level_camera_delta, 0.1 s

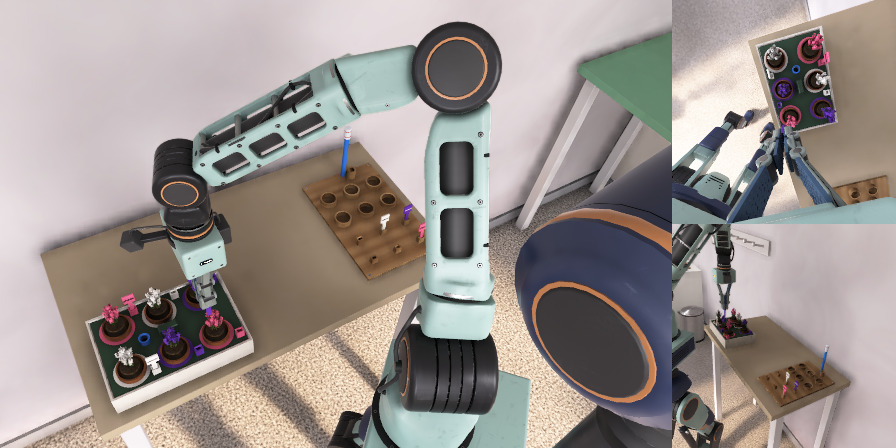R -154 801 501, 1 100 0, -50 0 87, 3. Base. Camera 1018, 6 77 64, 100 -7 0

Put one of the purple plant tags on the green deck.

R478530484500501501497 B500500500
